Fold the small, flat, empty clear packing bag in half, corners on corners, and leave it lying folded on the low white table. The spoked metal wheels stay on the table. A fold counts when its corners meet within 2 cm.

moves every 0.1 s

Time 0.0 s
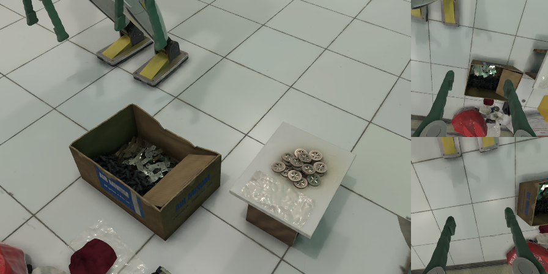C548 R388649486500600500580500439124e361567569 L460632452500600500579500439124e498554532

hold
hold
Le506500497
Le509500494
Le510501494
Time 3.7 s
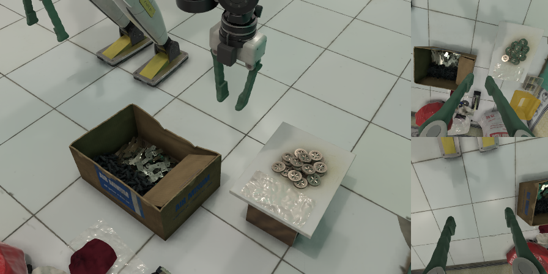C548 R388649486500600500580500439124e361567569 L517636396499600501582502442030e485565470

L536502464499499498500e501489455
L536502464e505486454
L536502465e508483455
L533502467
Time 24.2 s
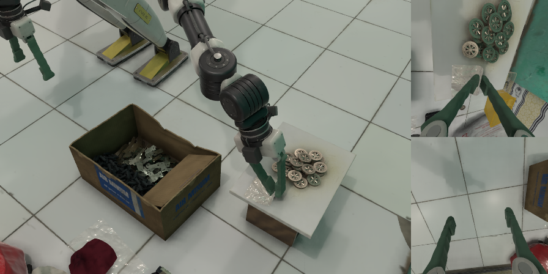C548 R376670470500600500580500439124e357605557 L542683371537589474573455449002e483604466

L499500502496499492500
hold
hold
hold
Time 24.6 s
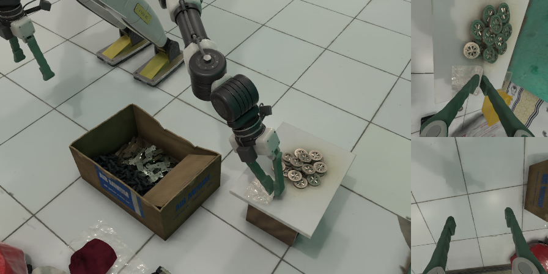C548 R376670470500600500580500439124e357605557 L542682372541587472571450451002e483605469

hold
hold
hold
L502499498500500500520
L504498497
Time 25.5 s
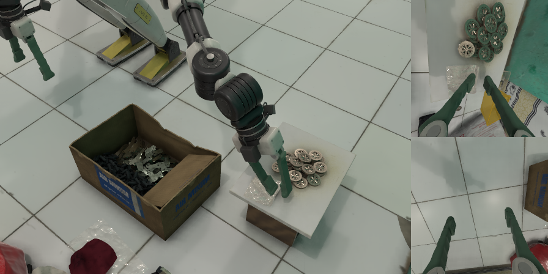C548 R376670470500600500580500439124e357605557 L543680370541587472571450451022e484604468

L493484505
L492483506500499501500
L494489505500496502500
L497495502500491503500
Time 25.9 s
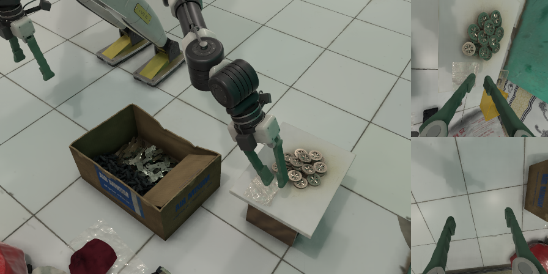C548 R376670470500600500580500439124e357605557 L541674373541587473573451453022e484605472

L498497501500487505500
L498497502499484506500
L498496502499483506500
L498496502499483506500
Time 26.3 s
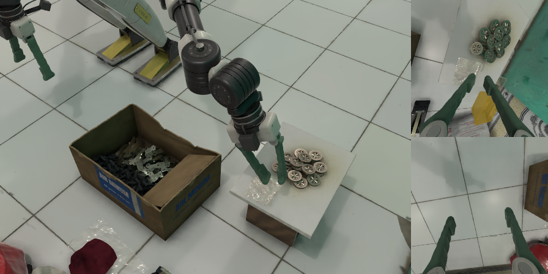C548 R376670470500600500580500439124e357605557 L540672373539590480585457471022e484604466

L498497502500482506500
L497497502500482507500
L497497502499483507500
L497498503499483506500
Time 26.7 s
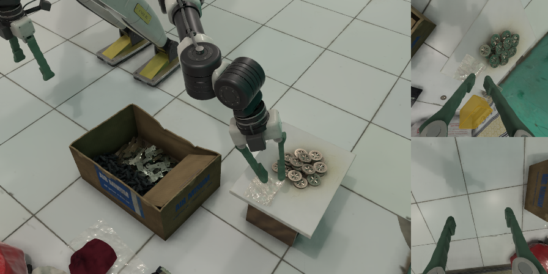C548 R376670470500600500580500439124e357605557 L538671374534593488594466495022e484603460

L497497502500483506500e502496482
L497497502500483506500
L495498503499483507500
L496498503499483506500
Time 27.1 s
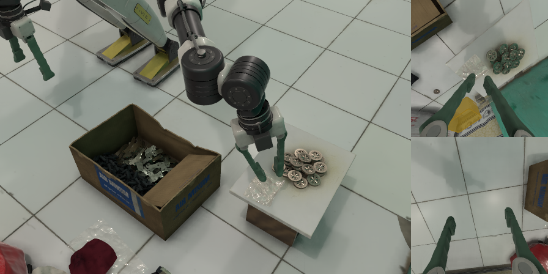C548 R376670470500600500580500439124e357606557 L537670375527596494595475520022e485602453

L496499503500482506500
L496501502500482507500
L496502502499483507500
L496503502499483507500
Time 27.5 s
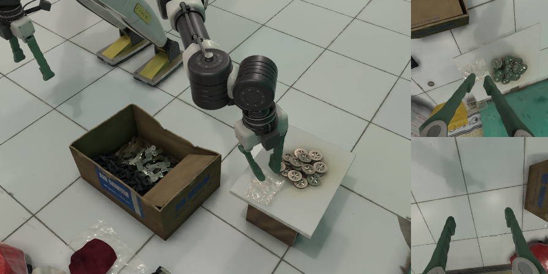C548 R376670470500600500580500439124e357606557 L535670376520598498589483542022e485600448

L497504502499483506500
L498504501500483506500
L498504501500483506500
L498504501499483506500
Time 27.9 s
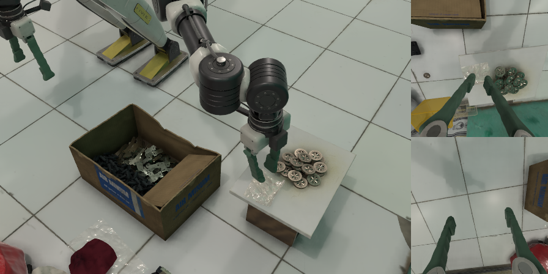C548 R376670470500600500580500439124e357606557 L534672377509600501575492566022e485598442

L498504501499484506500
L499504500499486505500
L499503500499489504500
L499502500500493503500
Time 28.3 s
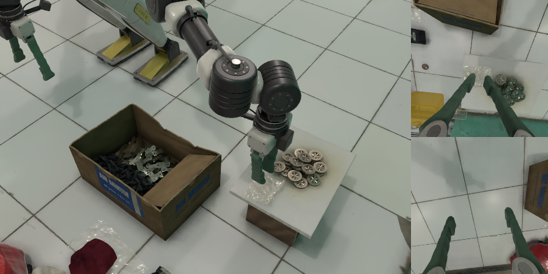C548 R376670470500600500580500439124e357606557 L533673377501600500560499580022e483596438

L500501500500496501500
hold
L500500500500500500500
hold
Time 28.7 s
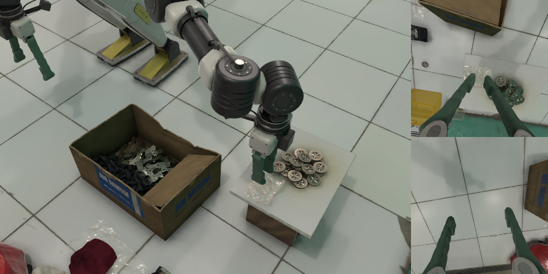C548 R376670470500600500580500439124e357606557 L533674377500600500557500582022e483596437

hold
L501500500e502501503
Le503504509
Le504506514
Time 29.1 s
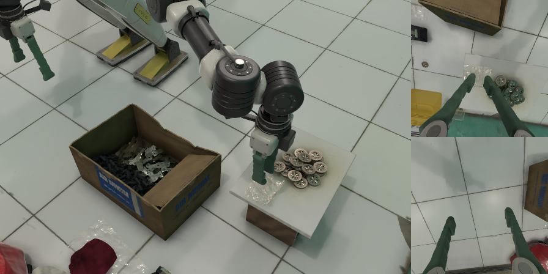C548 R376670470500600500580500439124e357606557 L534674377500600501557500582022e484596438

Le503506514
Le502505513
Le500504512
Le500504512
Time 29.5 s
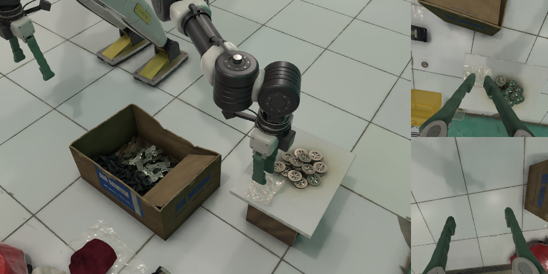C548 R376670470500600500580500439124e357606557 L533674377500600501557499582022e485598444

Le500504510
Le500504509
Le500503509
hold
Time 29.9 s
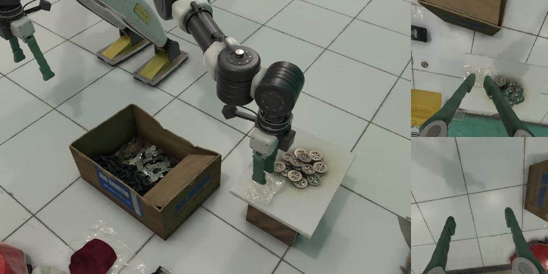C548 R376670470500600500580500439124e357606557 L533674377500600501557499582022e486600448

Le499503509
hold
hold
L501500499497500497500e496504511
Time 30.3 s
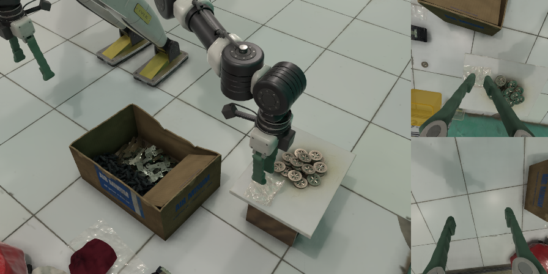C548 R376670470500600500580500439124e357606557 L533674377500600501557499582022e486600450

L501500499495500493500
L502500500492500489500
L504500500490500487500
L504501500490500486500
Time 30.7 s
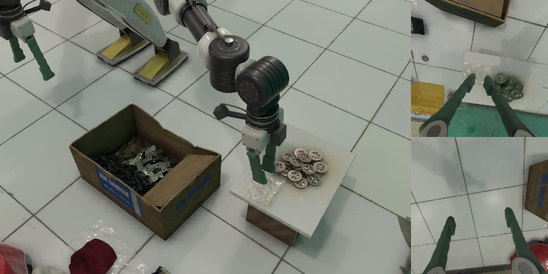C548 R376670470500600500580500439124e357606557 L534674377514598490557500582022e483604461

L504500499489500485500
L503500500489500485500e502503534
L503500500489500485500
L503500499489500485500
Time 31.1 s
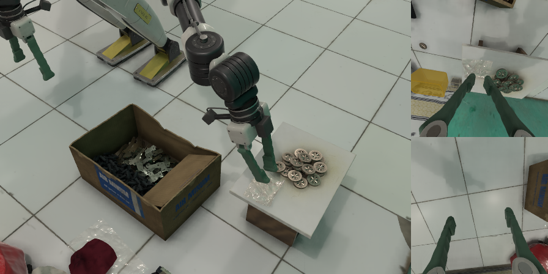C548 R376670470500600500580500439124e357605557 L536673377533592478556500583022e483605474

L502500499490500486500
L503499500490501486500
L504499500489500485500
L503499500490500486500
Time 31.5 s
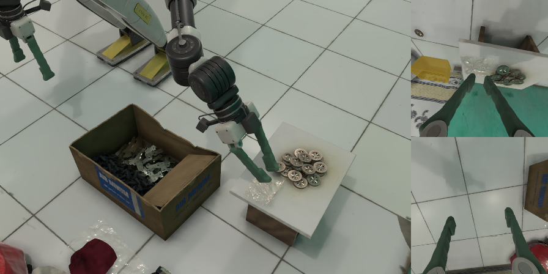C548 R376670470500600500580500439124e357605557 L537673377553576463557500582022e483605482

L502500500491500488500
L502499500493500490500
L501499500495500492500
hold
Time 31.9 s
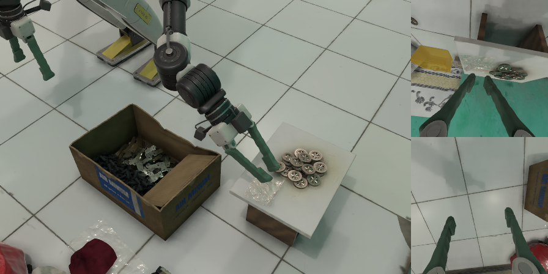C548 R376670470500600500580500439124e357605557 L538673377564563456557500582022e481605484

hold
hold
L500500501503502503486
L500501501507504506500
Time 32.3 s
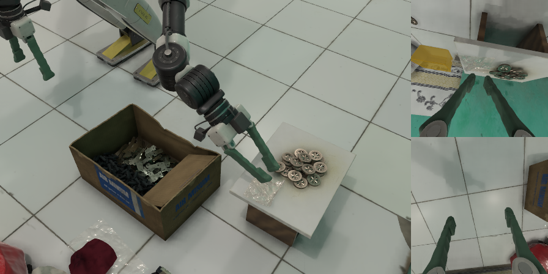C548 R376670470500600500580500439124e357605557 L538673377563564456558500582022e482605485

L501501501510505509500
L501501502512506512500
L500501502513507513500
L500501503513507513500
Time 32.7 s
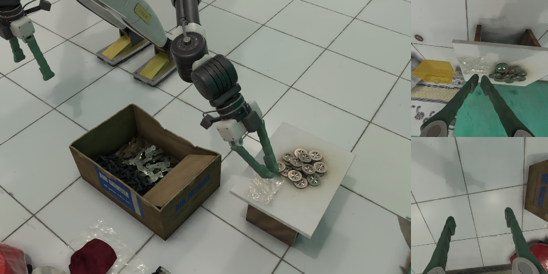C548 R376670470500600500580500439124e357605557 L538673377548579463565496576006e487604485

L500501503513507513500
L501500502513507513500
L501501502513507513500e495501475
L500503503513507513500
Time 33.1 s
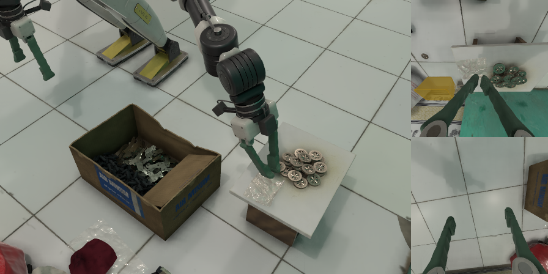C548 R376670470500600500580500439124e357605557 L538674379529592475573495568006e487605477

L499503503513507513500
L499503502513507513500
L499503502512507512500
L499502501510506510500
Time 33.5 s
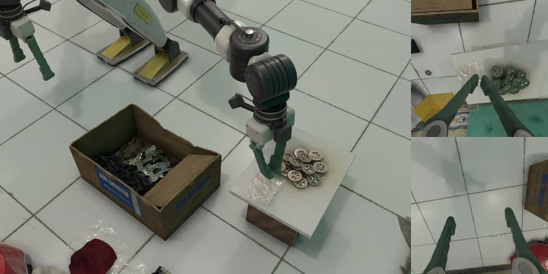C548 R376670470500600500580500439124e357605557 L538675380509599491581498559006e486603462

L499501501508504508500
L499502501506503505500
L499507501504502503500
L500513500
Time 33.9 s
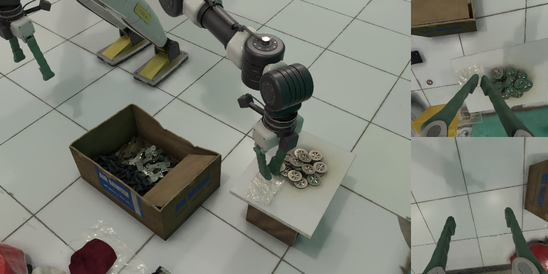C548 R376670470500600500580500439124e357605557 L538677380500600500584500555006e489601454

L500516500
L500515500
L500513500
L500511500
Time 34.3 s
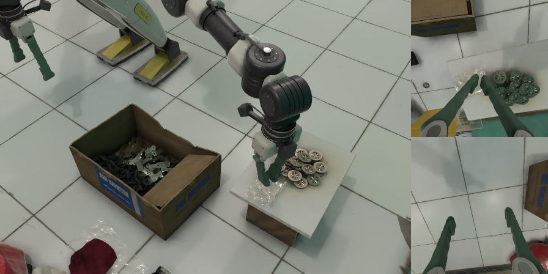C548 R376670470500600500580500439124e357605557 L538683380500600500584500555006e490601453

L500507500
hold
hold
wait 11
L496502498500500500540
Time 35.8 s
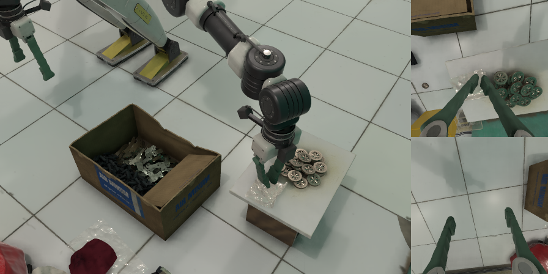C548 R376670470500600500580500439124e357605557 L538684380500600500584500555006e490600453

L492501496500500500540
L490501494500500500540
L490501494500500500540
L490502494500500500538
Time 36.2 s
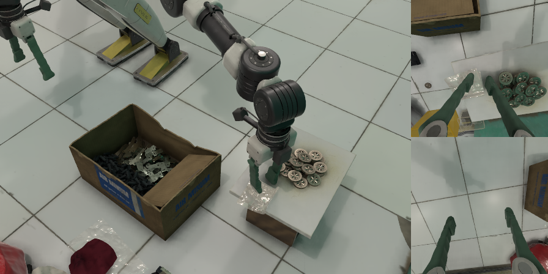C548 R376670470500600500580500439124e357605557 L535684378500600500584500555036e489600452

L490502495
hold
L497503500
hold
hold
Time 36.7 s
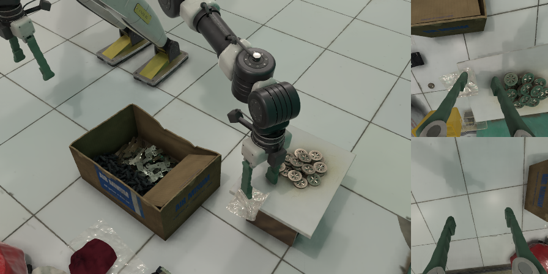C548 R376670470500600500580500439124e357605557 L532684376500600499584501555060e488601452

hold
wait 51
L501503501501500500470
L502503502
L504504504
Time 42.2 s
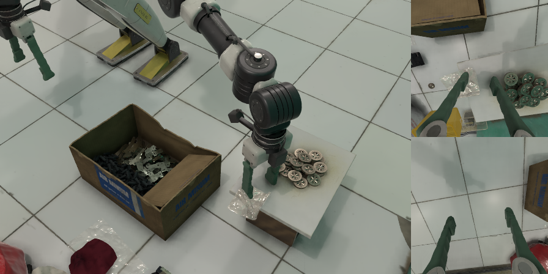C548 R376670470500600500580500439124e357605557 L532684376499600499584501555049e488600452

L506504505
L507503506
L507503506
L506503505
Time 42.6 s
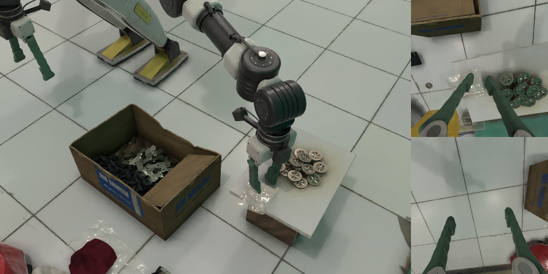C548 R376670470500600500580500439124e357605557 L535684378499600499584501555030e489600452

L506502504
L504499503
L501494502
L499486500500500499500
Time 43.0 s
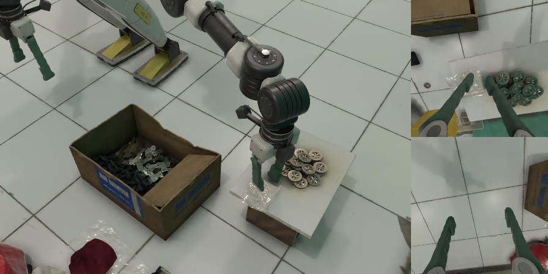C548 R376670470500600500580500439124e357605557 L536683379500600500584500555030e489601453

L498482498
L497483498
L497487498
L498493499
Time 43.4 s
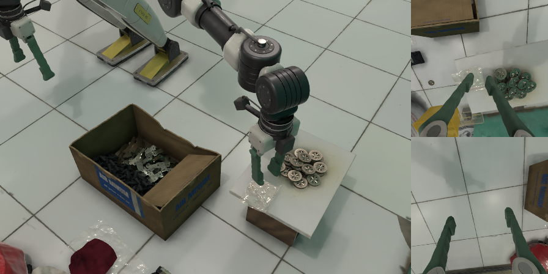C548 R376670470500600500580500439124e357605557 L535676379500600500584500555030e488601454

hold
hold
L500501497498500504477
L499502494495500508500
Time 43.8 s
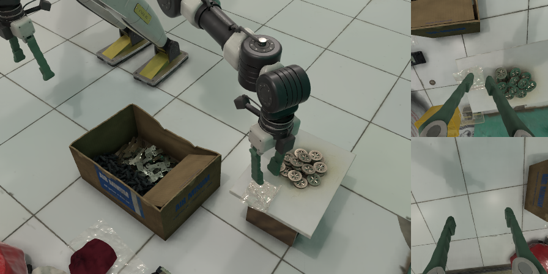C548 R376670470500600500580500439124e357605557 L535675378498600499584502555030e487601452

L499502493494500510500
L499503494495500509500
L499507496497500505500
L499511499
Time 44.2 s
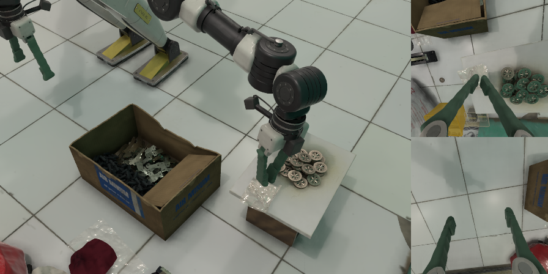C548 R376670470500600500580500439124e357605557 L535677375486599491582517554004e485599446

L500514501
L501514501
L501512500
L500510500
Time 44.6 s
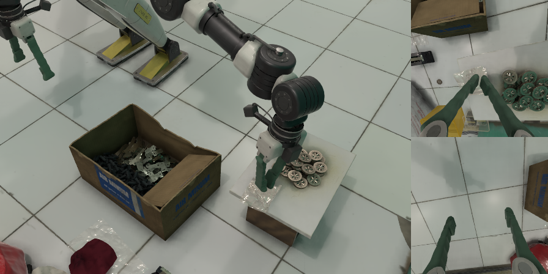C548 R376670470500600500580500439124e357605557 L535683376486599491582516554004e486599446

hold
hold
L499502500
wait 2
L497501498502500498528
